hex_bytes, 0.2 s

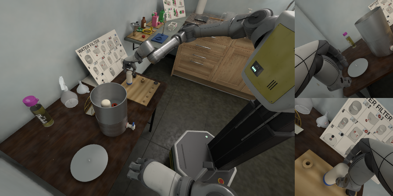R -79 589 778, 0 100 0, -94 0 33, 21, tips 14 23 134, 16 73 135, 7 47 71, -11 45 63. L 29 487 116, -34 93 16, 84 38 -40, 28, tips 15 -28 134, 25 -73 135, 7 -73 135, -11 -74 131. Base. Camera 710, 6 73 68, 100 -9 0

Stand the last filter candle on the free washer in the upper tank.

7FE80479E800800800F2F8008008008008008008008077F48008067F4800800800800800800B8B800800800800800800800800800800800800800800800
